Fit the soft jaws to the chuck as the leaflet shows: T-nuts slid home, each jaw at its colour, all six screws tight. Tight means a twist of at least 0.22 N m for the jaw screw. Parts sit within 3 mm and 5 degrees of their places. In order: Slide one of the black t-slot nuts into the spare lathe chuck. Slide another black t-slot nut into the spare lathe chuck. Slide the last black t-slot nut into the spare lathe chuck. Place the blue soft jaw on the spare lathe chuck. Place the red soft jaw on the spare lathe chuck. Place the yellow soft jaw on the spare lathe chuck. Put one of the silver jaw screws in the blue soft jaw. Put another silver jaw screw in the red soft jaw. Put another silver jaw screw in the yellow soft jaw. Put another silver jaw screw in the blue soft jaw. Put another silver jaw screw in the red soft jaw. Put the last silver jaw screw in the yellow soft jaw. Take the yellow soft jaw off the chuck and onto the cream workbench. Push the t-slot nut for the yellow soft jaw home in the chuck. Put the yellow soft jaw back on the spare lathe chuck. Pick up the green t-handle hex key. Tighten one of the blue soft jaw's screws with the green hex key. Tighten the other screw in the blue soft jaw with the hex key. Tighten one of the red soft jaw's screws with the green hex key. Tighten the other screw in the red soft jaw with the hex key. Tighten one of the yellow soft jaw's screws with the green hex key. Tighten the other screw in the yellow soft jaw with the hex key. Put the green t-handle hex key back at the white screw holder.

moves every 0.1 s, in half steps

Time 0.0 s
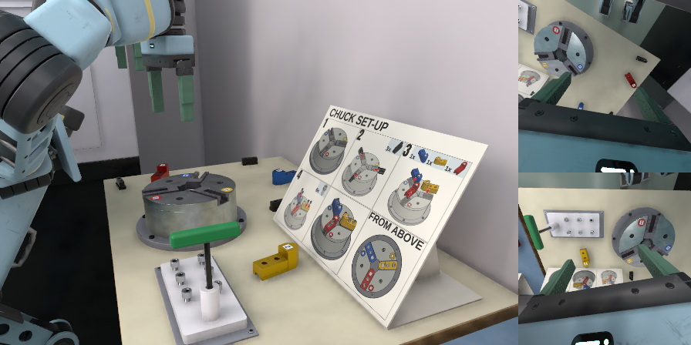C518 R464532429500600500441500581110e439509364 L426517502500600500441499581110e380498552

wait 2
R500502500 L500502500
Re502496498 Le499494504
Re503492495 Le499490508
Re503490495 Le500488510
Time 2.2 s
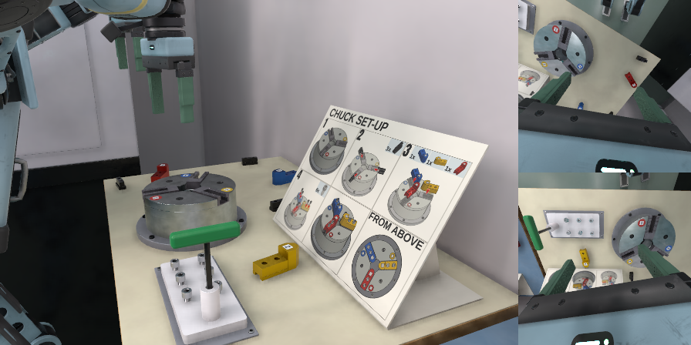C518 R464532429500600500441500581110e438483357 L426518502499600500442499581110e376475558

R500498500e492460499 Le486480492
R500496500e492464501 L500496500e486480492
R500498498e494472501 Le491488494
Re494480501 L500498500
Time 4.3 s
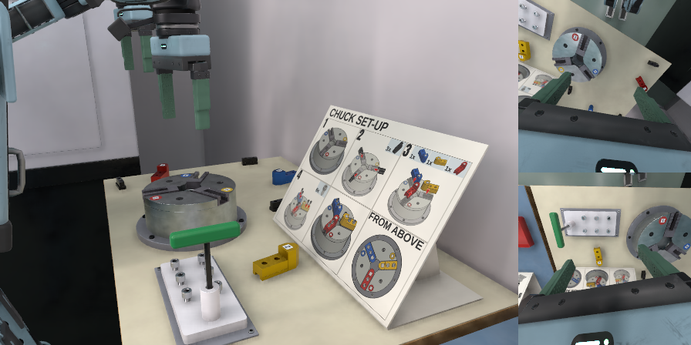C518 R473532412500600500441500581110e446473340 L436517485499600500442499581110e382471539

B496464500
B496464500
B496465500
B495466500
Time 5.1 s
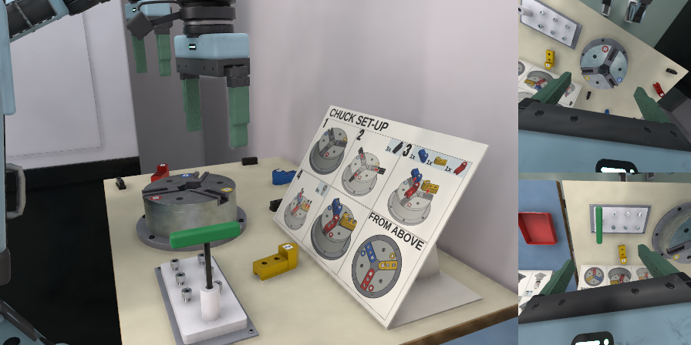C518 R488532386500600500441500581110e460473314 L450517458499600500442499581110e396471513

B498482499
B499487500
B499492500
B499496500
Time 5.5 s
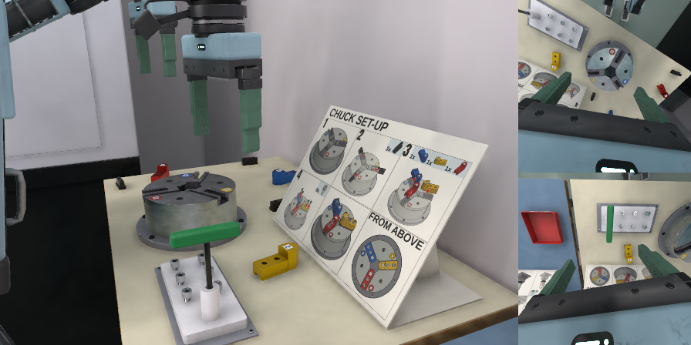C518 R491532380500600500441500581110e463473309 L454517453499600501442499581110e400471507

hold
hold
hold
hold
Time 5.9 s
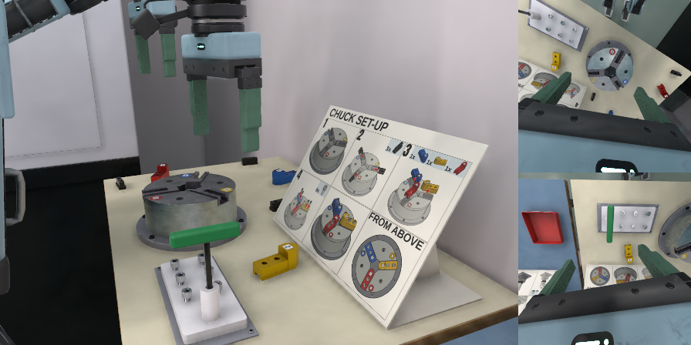C518 R491532380500600500441500581110e463473308 L453517453499600500442499581110e400471507

hold
hold
hold
L494508509500496500490
L486518523500492500480
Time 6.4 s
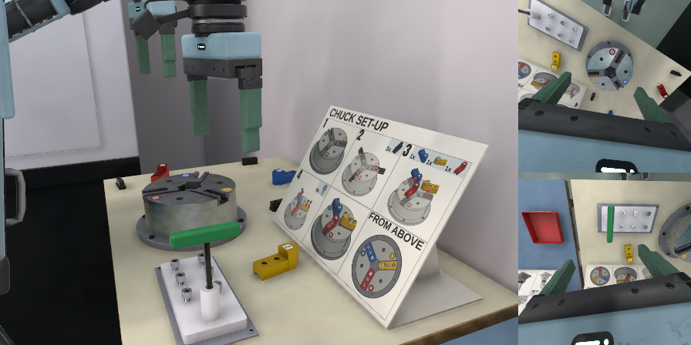C518 R491532380500600500441500581110e463473308 L453518453499600500441499580108e399471508

L475532541500484500500
L462548560500476500487
L452564575500468500500
L446576585500462500490
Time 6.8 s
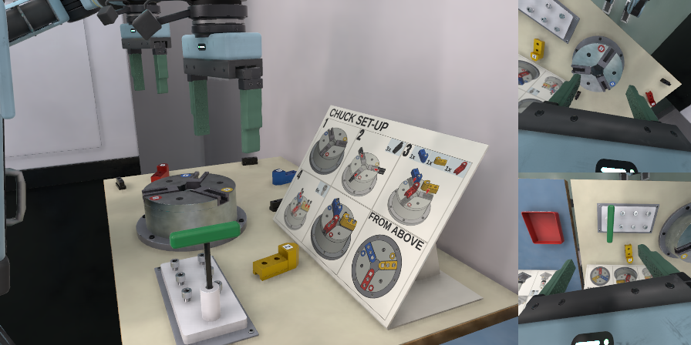C518 R491532380500600500441500581110e463473308 L445528466500600500427499569080e391476521

L443584589500458500500e430532575
L443586589500456500490e425534568
L442586587500454500500e424540562
L442586587500454500490e420542555
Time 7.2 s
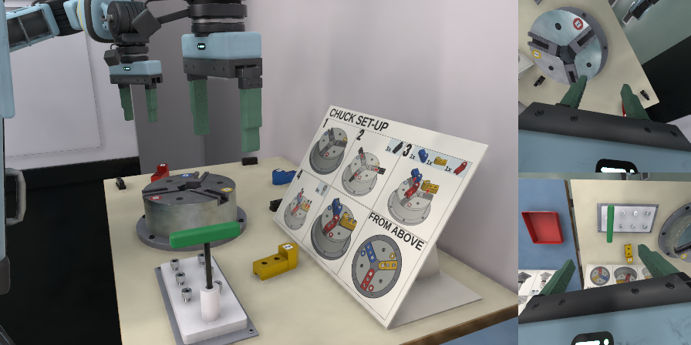C518 R491532380500600500441500581110e463473308 L432547485500600500409500541060e375484536

L441588590500454502500e419546549
L443584589500454500490e416546541
L443588589500454500500e415548535
L443584589500454500497e415546527
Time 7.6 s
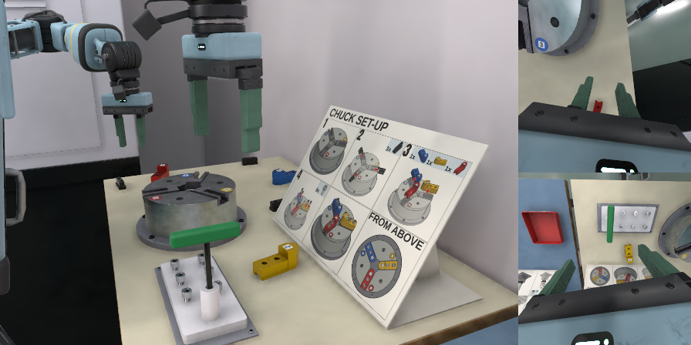C518 R491532380500600500441500581110e463474308 L419567505500600500400500506040e356494546

L443580589500454500500e416542519
L443574589502454500500
L443562589502456500500
L442554587500460500500
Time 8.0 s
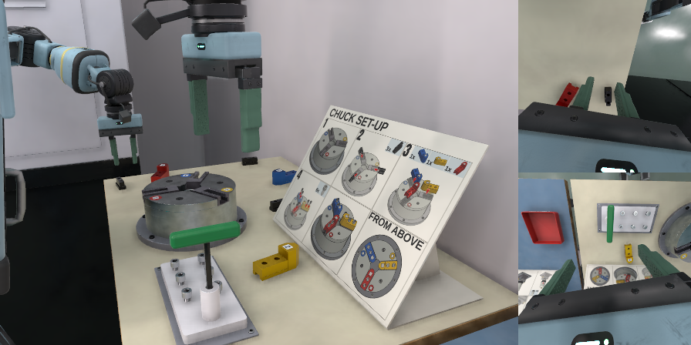C518 R491532380500600500441500581110e463473308 L406583525500600500404500471037e337503549

L449542578500466500500
L456534564500474500500
L469522546500482500500
L482512527502490500500
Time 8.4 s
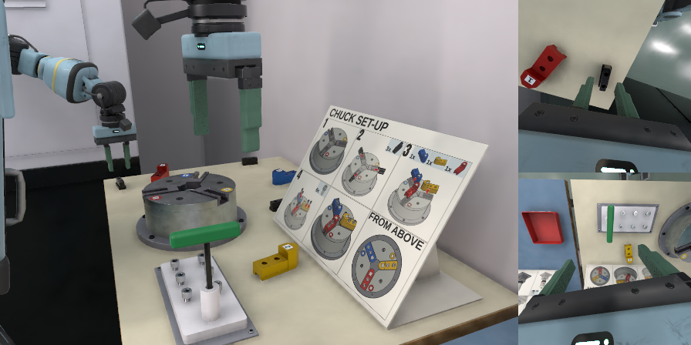C518 R491532380500600500441500581110e463473308 L396591539500600499412500452037e325507548

L494504513502496500500
L498502502
hold
L500500500
L500502500e506494501
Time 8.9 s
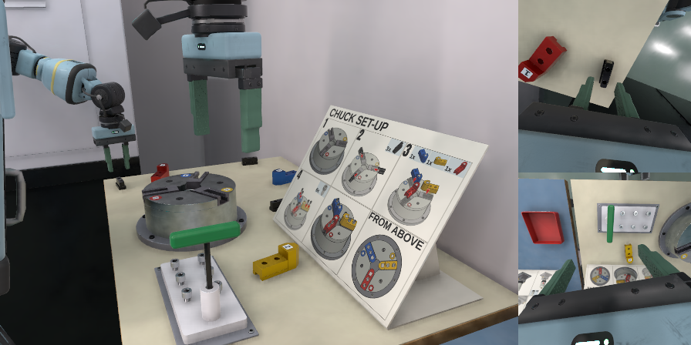C518 R491532380500600500441500581110e463473308 L396592541500600500413500450037e324507548

L499514496
L501528494500502500500
L499532494
L500528498
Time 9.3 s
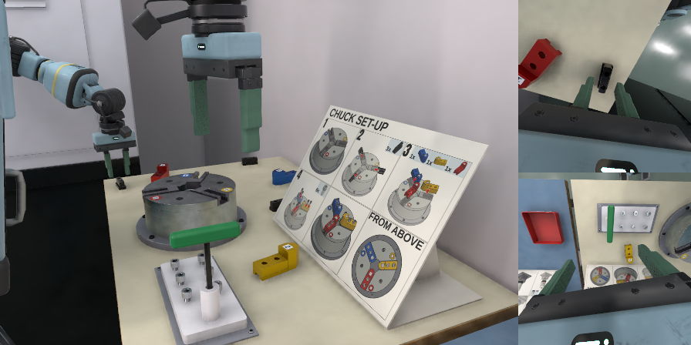C518 R491532380500600500441500581110e463474308 L395597540500600500413500451037e326508549

L500520500
L500514500
hold
hold
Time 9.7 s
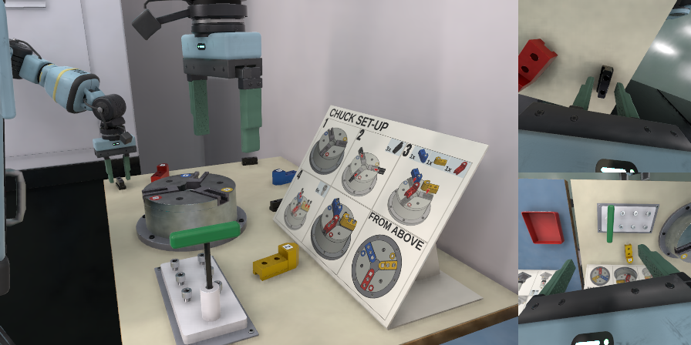C518 R491532380500600500441500581110e463474308 L395600540500600500413500451037e327509549

L500500500500502500485
hold
hold
hold
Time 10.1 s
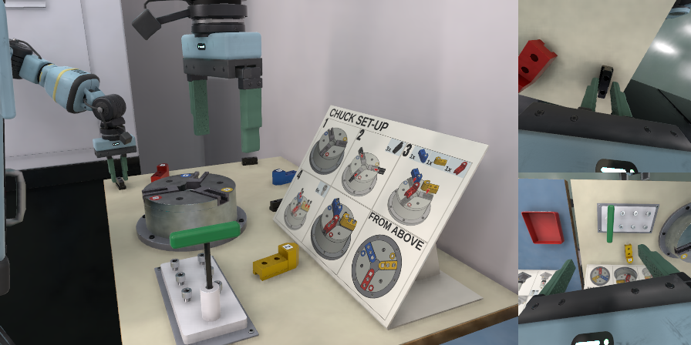C518 R491532380500600500441500581110e463474308 L395600540500600500412500452022e327509549

L500500500500500500478
hold
hold
hold
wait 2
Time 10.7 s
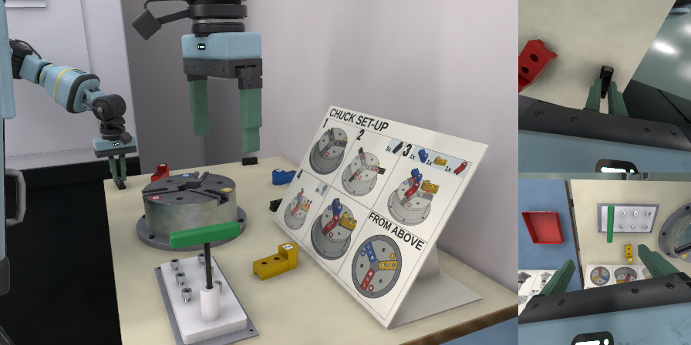C518 R491532380500600500441500581110e463474308 L395600540500600500412500452013e327509549

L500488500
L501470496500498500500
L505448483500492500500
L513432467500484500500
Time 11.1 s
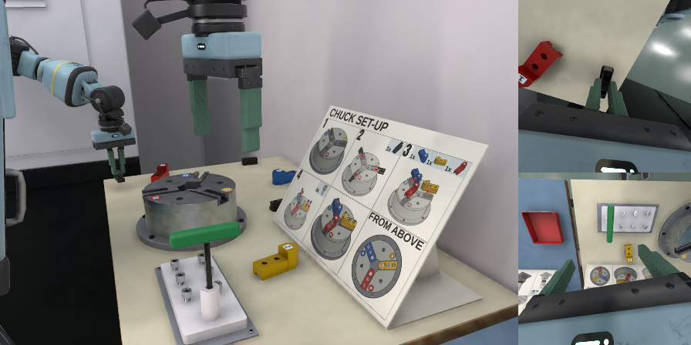C518 R491532380500600500441500581110e463474308 L396592537500600500415500448013e326508549

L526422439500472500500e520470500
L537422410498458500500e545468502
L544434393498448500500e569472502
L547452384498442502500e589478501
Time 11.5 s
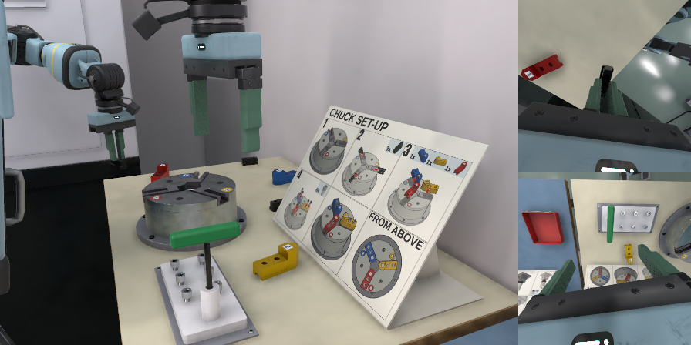C518 R491532380500600500441500581110e463473308 L404576517500600500437500422000e335501549

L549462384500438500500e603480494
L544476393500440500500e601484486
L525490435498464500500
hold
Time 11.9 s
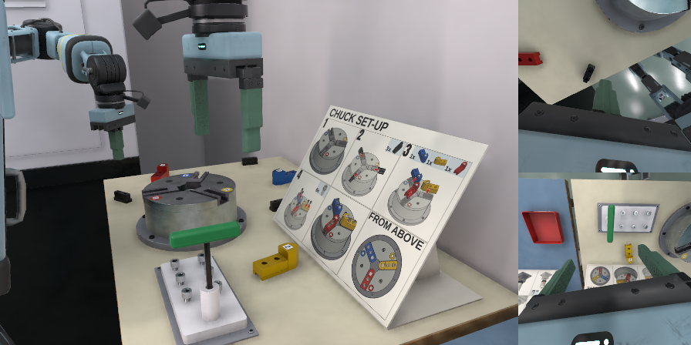C518 R491532380500600500441500581110e463473308 L412572499500600501466500406000e354498547

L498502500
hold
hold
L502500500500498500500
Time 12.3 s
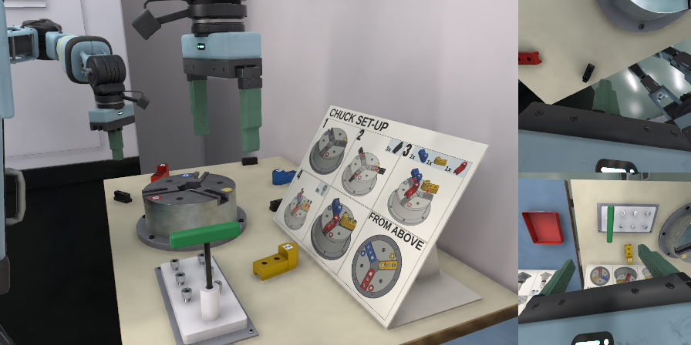C518 R491532380500600500441500581110e463473308 L412572499500600500466500406000e354498547

hold
hold
L497512507500504500514
L493530516500508500528
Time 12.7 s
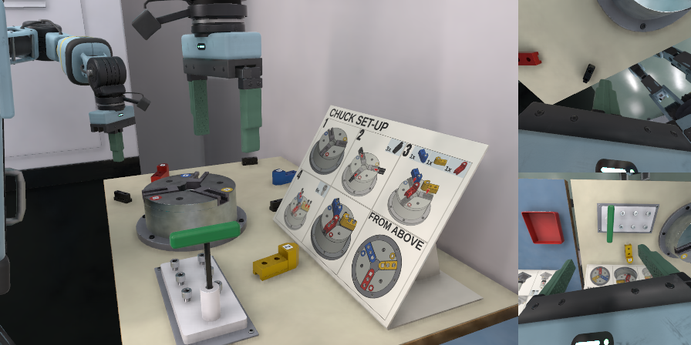C518 R491532380500600500441500581110e463473308 L411574500500600500465500406005e354499547

L489552528500514500500
L483568540500520500525
L482566546500522500500
L481554544502522500500
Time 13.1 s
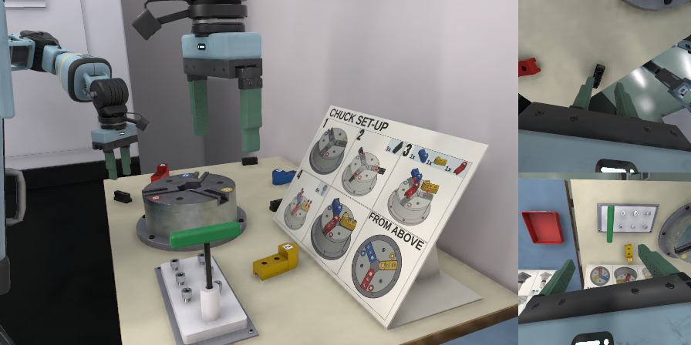C518 R491532380500600500441500581110e463473308 L408587509499600500451500413037e348505548

L485538531502518498500
L491524518500510498500
L497510509500504500500
hold
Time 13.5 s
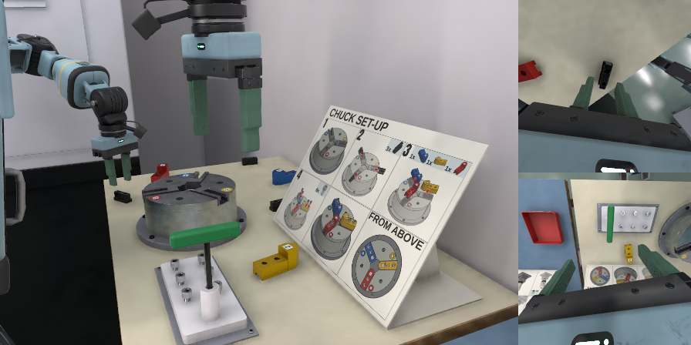C518 R491532380500600500441500581110e463473308 L406592512500600500445500416037e344508549

L500500500
hold
L500502500e504494499
L500514500
L500526498500502500500
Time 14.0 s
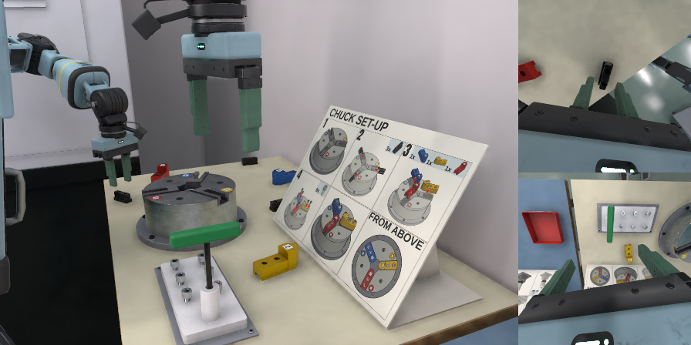C518 R491532380500600500441500581110e463473308 L406593512500600500445500416037e345508549

L498530498
L498526500
L500520500
L500514500
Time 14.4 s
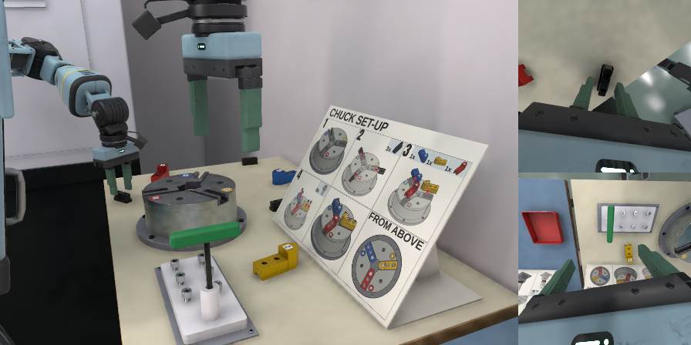C518 R491532380500600500441500581110e463473308 L406599512500600500445500417037e346511548

L500506500
L500502500
L500500500500500500486
L500500500
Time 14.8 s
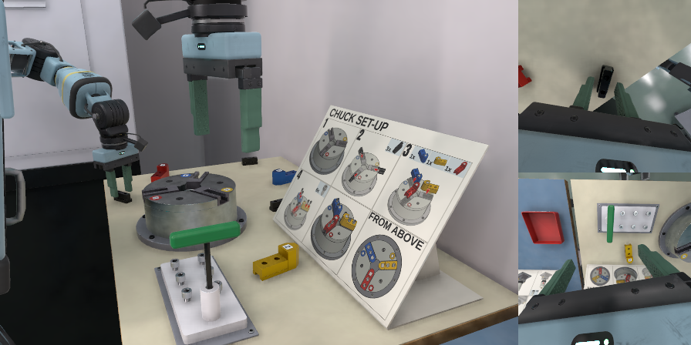C518 R491532380500600500441500581110e463473308 L406600512500600500445500417033e346511548

hold
hold
L500500500500500500477
hold
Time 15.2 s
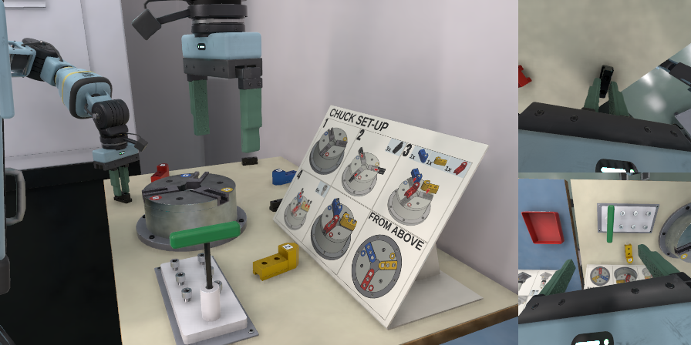C518 R491532380500600500441500581110e463473308 L406600512500600500445500417014e346511548

hold
hold
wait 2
L500492498
L501478494500498500500
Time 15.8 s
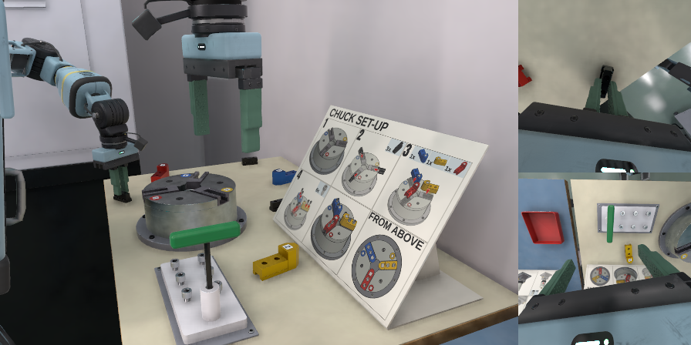C518 R491532380500600500441500581110e463473308 L406599512500600500445500417013e346511548

L509456482500490500500
L516436465500482500500
L525418443500474500500e538462495
L530410426500466500500e557456490
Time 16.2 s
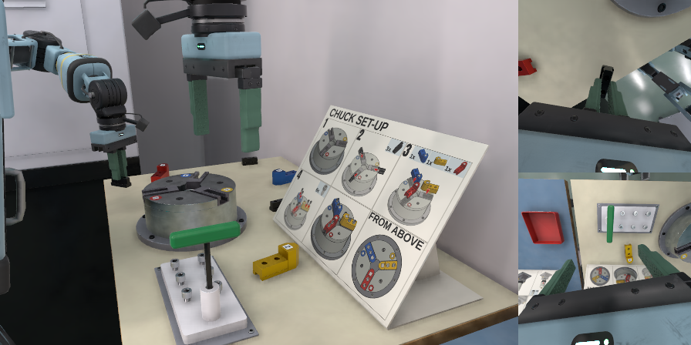C518 R491532380500600500441500581110e463473308 L410583502500600500459500409013e350505548

L534418415500458500500e574462481
L537434410498452500500e585468473
L539456408498448500500
L538478406498448500500
